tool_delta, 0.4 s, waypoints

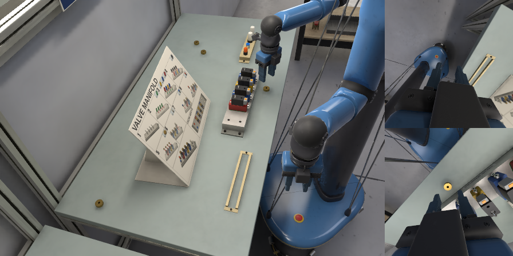R 224 871 1070, 0 100 1, -78 1 -63, 43. L 217 812 513, 0 100 0, -99 0 13, 36. Base. Camera 953, -6 73 68, 100 9 0

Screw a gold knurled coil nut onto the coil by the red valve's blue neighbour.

R503498562499500490500 L500500500
